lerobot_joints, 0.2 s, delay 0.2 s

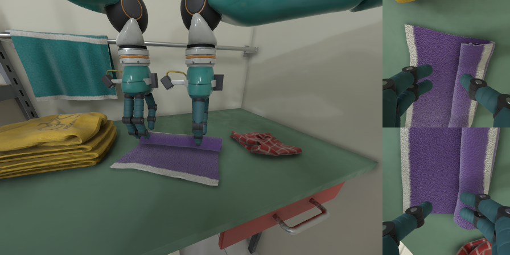R joints 92 32 -76 82 89 -86 75, 483 -20 932, 0 0 -100, 99 -11 0, 36, tips 0 -27 146, 12 26 147, -12 26 147. L joints 110 44 -109 86 113 -64 -133, 507 115 934, 0 -1 -100, 99 -13 0, 36, tips 0 27 146, 12 -26 147, -12 -26 146. Torso joints 483. Base. Head 0 24. Camera 200 0 1073, 91 0 -41, 0 -100 0
{"right_j1.pos": 92.4, "right_j2.pos": 32.3, "right_j3.pos": -75.7, "right_j4.pos": 82.3, "right_j5.pos": 89.4, "right_j6.pos": -86.5, "right_j7.pos": 74.8, "right_grip.pos": 28, "right_thumb_x.pos": 0.0, "right_thumb_y.pos": -27.1, "right_thumb_z.pos": 145.6, "right_index_x.pos": 11.5, "right_index_y.pos": 25.8, "right_index_z.pos": 146.7, "right_middle_x.pos": -11.5, "right_middle_y.pos": 25.6, "right_middle_z.pos": 146.9, "left_j1.pos": 110.4, "left_j2.pos": 44.4, "left_j3.pos": -108.7, "left_j4.pos": 85.7, "left_j5.pos": 113.1, "left_j6.pos": -63.8, "left_j7.pos": -133.3, "left_grip.pos": 28, "left_thumb_x.pos": 0.0, "left_thumb_y.pos": 27.0, "left_thumb_z.pos": 145.5, "left_index_x.pos": 11.5, "left_index_y.pos": -25.8, "left_index_z.pos": 146.5, "left_middle_x.pos": -11.5, "left_middle_y.pos": -25.8, "left_middle_z.pos": 146.5, "t1.pos": 482.7, "forward.pos": 0.0, "left.pos": 0.0, "turn_left.pos": 0.0, "pan.pos": -0.1, "tilt.pos": 24.0}

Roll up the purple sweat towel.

{"right_j1.pos": 92.5, "right_j2.pos": 27.5, "right_j3.pos": -74.6, "right_j4.pos": 66.7, "right_j5.pos": 93.3, "right_j6.pos": -89.3, "right_j7.pos": 63.5, "right_grip.pos": 28, "right_thumb_x.pos": 0.0, "right_thumb_y.pos": -27.3, "right_thumb_z.pos": 145.4, "right_index_x.pos": 11.5, "right_index_y.pos": 26.0, "right_index_z.pos": 146.7, "right_middle_x.pos": -11.5, "right_middle_y.pos": 25.4, "right_middle_z.pos": 147.0, "left_j1.pos": 106.7, "left_j2.pos": 37.2, "left_j3.pos": -106.4, "left_j4.pos": 68.3, "left_j5.pos": 118.8, "left_j6.pos": -72.5, "left_j7.pos": -143.6, "left_grip.pos": 28, "left_thumb_x.pos": 0.0, "left_thumb_y.pos": 26.7, "left_thumb_z.pos": 145.6, "left_index_x.pos": 11.5, "left_index_y.pos": -25.4, "left_index_z.pos": 147.0, "left_middle_x.pos": -11.5, "left_middle_y.pos": -25.2, "left_middle_z.pos": 146.7, "t1.pos": 482.3, "forward.pos": 0.0, "left.pos": -0.1, "turn_left.pos": 0.0, "pan.pos": -0.1, "tilt.pos": 23.9}
